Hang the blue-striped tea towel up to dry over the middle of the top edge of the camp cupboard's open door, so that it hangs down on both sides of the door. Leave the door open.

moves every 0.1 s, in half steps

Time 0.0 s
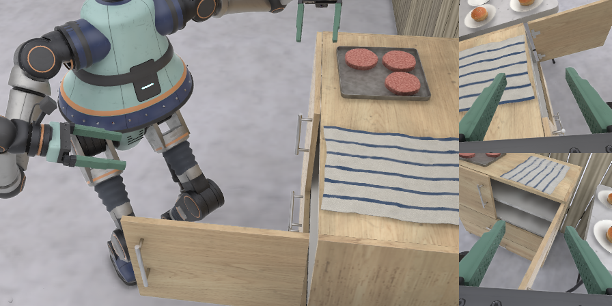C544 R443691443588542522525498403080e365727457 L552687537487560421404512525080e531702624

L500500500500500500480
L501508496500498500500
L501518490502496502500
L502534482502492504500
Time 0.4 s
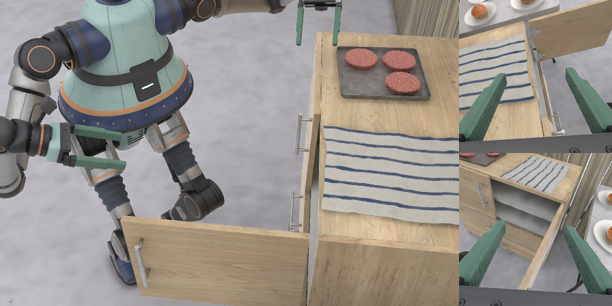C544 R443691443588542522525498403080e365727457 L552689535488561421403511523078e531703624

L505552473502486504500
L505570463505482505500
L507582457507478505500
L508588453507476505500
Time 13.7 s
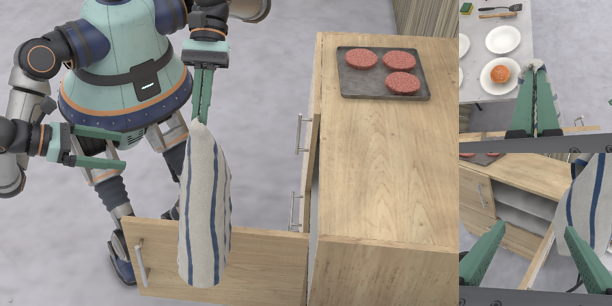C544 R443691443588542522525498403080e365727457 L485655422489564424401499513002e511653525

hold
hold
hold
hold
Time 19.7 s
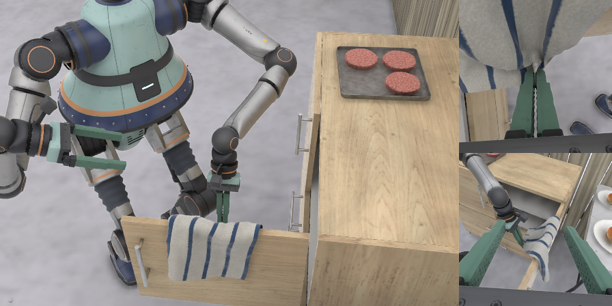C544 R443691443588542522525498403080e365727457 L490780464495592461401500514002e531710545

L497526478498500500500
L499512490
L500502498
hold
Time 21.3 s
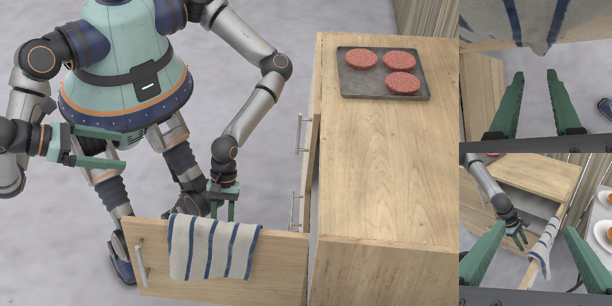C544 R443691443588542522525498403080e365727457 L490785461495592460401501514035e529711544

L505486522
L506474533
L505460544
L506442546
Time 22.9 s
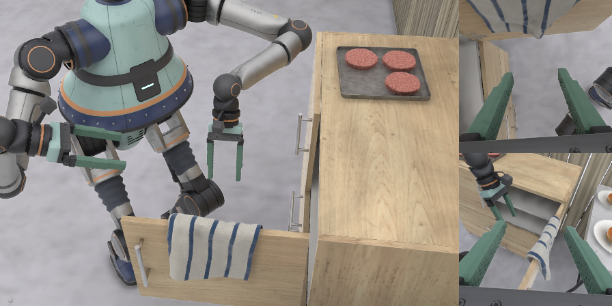C544 R443691443588542522525498403080e365727457 L493750478495592460401501513060e542694557

hold
hold
hold
hold
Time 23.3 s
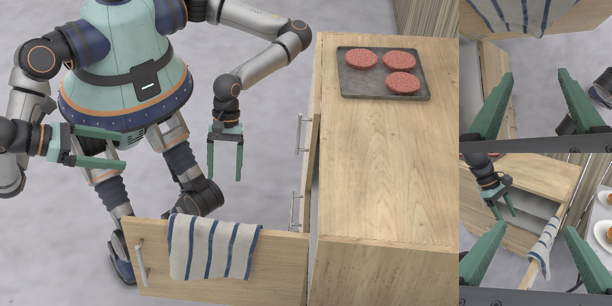C544 R443691443588542522525498403080e365727457 L493750478495592460401501513060e542694557

done
